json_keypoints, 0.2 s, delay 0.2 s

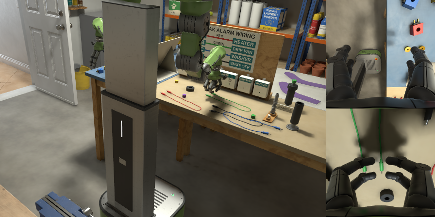R 509 -130 41, 0 0 -100, -99 16 0, 19, tips 18 -18 131, 18 18 130, -18 18 130, -18 -18 130. L 235 589 129, 0 0 -100, 100 -6 0, 126, tips 18 74 147, 18 -74 147, -18 -74 147, -18 74 147. Base. Camera -1008 -825 746, 73 51 -46, 60 -80 5
{"right": {"points": [509.3, -130.3, 161.0, 528.9, -133.6, 41.1, 490.0, -127.1, 41.0], "thumb": [18.4, -17.8, 130.8], "index": [18.4, 17.6, 130.4], "middle": [-18.4, 17.6, 130.4], "ring": [-18.4, -17.6, 130.4]}, "left": {"points": [235.4, 588.5, 248.9, 308.3, 584.0, 128.9, 162.5, 593.5, 128.9], "thumb": [18.4, 74.0, 146.6], "index": [18.4, -74.1, 146.5], "middle": [-18.4, -74.1, 146.5], "ring": [-18.4, 74.1, 146.5]}, "base": [0.0, 0.0, 0.000]}

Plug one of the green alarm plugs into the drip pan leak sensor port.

{"right": {"points": [509.1, -130.1, 155.9, 528.4, -133.1, 35.9, 489.1, -127.3, 36.0], "index": [18.4, 18.6, 130.5], "middle": [-18.4, 18.6, 130.5], "ring": [-18.4, -18.6, 130.5]}, "left": {"points": [235.1, 588.6, 248.8, 308.1, 584.1, 128.8, 162.3, 593.6, 128.8]}, "base": [-0.1, -0.1, 0.000]}
